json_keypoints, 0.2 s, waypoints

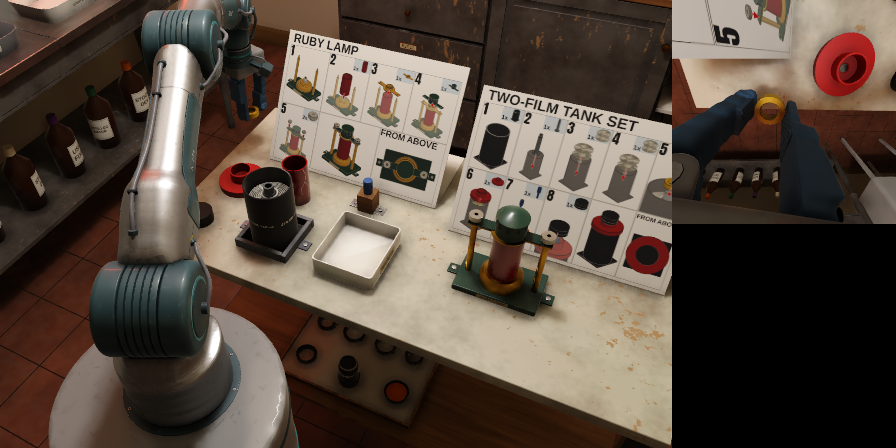R 673 340 108, -4 1 -100, -97 22 4, 34. Base. Camera -276 -473 945, 61 37 -70, 49 -87 -5
{"arm": {"points": [678.3, 339.2, 227.9, 700.0, 334.0, 106.9, 646.9, 346.2, 109.1]}, "base": [0.0, 0.0, 0.000]}

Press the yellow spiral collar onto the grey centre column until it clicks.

{"arm": {"points": [652.1, 317.3, 268.4, 656.6, 315.8, 148.0, 637.2, 320.2, 148.9]}, "base": [0.2, -0.2, 0.000]}
